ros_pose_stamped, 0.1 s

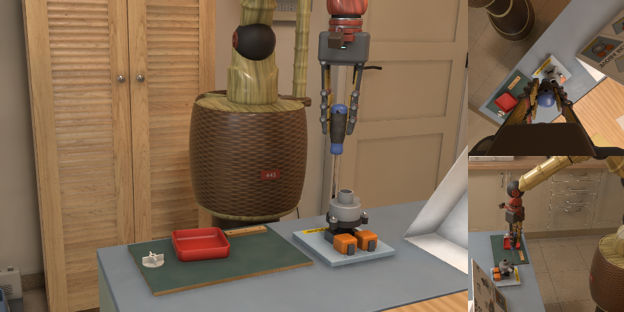R 632 -41 250, 1 0 -100, 63 77 0, 30. Base. Camera 1520 -568 445, -91 32 -26, 32 95 2
pose: {position: {x: 0.6324, y: -0.0410, z: 0.2496}, orientation: {x: 0.336, y: 0.942, z: 0.001, w: 0.003}}
gripper: {position: 0.0304}
base: {forward: 0.0000, left: 0.0000, turn_left: 0.000}

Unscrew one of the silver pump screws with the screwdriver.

pose: {position: {x: 0.6345, y: -0.0399, z: 0.2499}, orientation: {x: 0.558, y: 0.830, z: -0.004, w: 0.000}}
gripper: {position: 0.0210}
base: {forward: 0.0002, left: -0.0001, turn_left: 0.000}
